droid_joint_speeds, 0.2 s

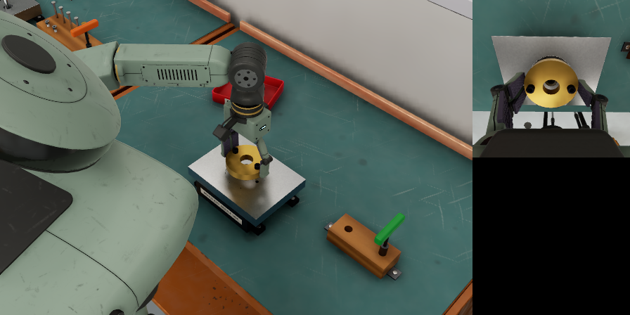R joints -62 106 74 125 67 93 129, 595 -28 111, 0 0 -100, -25 -97 0, 89. Torso joints 574. Base. Camera -151 -450 1006, 60 36 -72, 51 -86 -1

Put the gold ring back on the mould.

[0.00, -0.04, 0.11, 0.05, 0.09, -0.08, -0.01, 0.33, -0.001, 0.000, 0.000, 0.00]
